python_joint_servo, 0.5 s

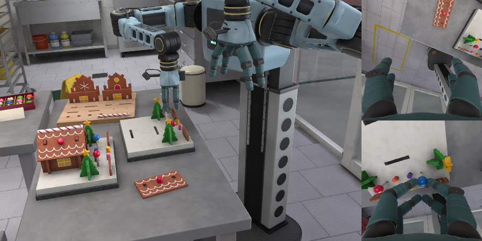R joints 88 32 -97 128 -96 85 41, 311 -52 95, -1 0 -100, -57 -82 1, 15, tips 18 -14 131, 19 17 131, -19 7 128, -19 -8 128. L joints 110 80 -80 120 -71 114 -45, 358 328 300, 0 0 -100, 0 -100 0, 112, tips 19 66 131, 19 -66 131, -19 -66 131, -19 66 131. Torso joints 673. Base. Camera 916 945 563, -49 -77 -41, -83 56 -4
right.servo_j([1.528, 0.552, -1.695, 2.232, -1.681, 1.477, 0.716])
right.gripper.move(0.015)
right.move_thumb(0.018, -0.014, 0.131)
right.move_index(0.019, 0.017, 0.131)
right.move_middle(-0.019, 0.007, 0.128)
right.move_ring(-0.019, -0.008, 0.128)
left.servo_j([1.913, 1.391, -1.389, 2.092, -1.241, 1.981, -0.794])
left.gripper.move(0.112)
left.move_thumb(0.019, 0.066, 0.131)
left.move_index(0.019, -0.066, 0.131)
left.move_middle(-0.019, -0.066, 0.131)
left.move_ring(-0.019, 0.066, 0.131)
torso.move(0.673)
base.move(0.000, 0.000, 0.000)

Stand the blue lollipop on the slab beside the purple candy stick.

right.servo_j([1.523, 0.551, -1.701, 2.227, -1.690, 1.473, 0.714])
right.gripper.move(0.000)
right.move_thumb(0.018, -0.008, 0.129)
right.move_index(0.019, 0.006, 0.127)
